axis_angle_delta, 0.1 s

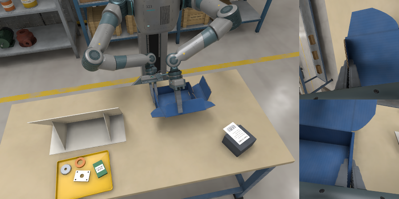R 558 -110 33, 68 1 -74, 2 -100 0, 8. L 755 -19 173, 65 1 -76, -76 -2 -65, 2. Base. Camera 1367 -257 1068, -62 9 -78, 18 98 -4

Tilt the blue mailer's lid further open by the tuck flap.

right position: -0.2 0.0 -0.4; rotation: 0.59 0.79 -0.17 0.3; gripper: 0.0
left position: -0.8 0.0 1.3; rotation: -0.01 1.00 -0.07 4.0; gripper: 0.0
